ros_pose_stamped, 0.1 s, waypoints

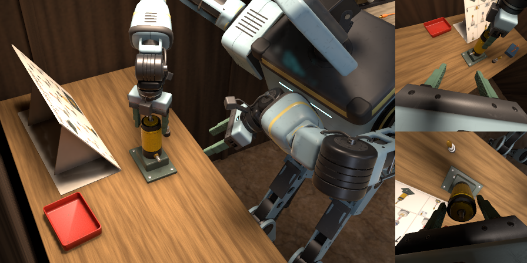R 394 -334 154, 1 -1 -100, -55 84 -1, 72. L 344 -125 227, 45 -55 -70, -78 -63 -1, 68. Base. Camera 956 511 1078, -48 -55 -68, -77 63 4
right_pose: {position: {x: 0.3935, y: -0.3337, z: 0.1543}, orientation: {x: -0.284, y: 0.959, z: -0.006, w: 0.002}}
right_gripper: {position: 0.0717}
left_pose: {position: {x: 0.3441, y: -0.1246, z: 0.2272}, orientation: {x: 0.832, y: -0.398, z: 0.351, w: 0.163}}
left_gripper: {position: 0.0682}
base: {forward: 0.0000, left: 0.0000, turn_left: 0.000}

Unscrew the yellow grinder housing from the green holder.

right_pose: {position: {x: 0.3933, y: -0.3344, z: 0.1546}, orientation: {x: 0.198, y: 0.980, z: -0.002, w: 0.002}}
left_pose: {position: {x: 0.3435, y: -0.1247, z: 0.2267}, orientation: {x: 0.832, y: -0.398, z: 0.351, w: 0.163}}
base: {forward: -0.0003, left: -0.0003, turn_left: 0.000}
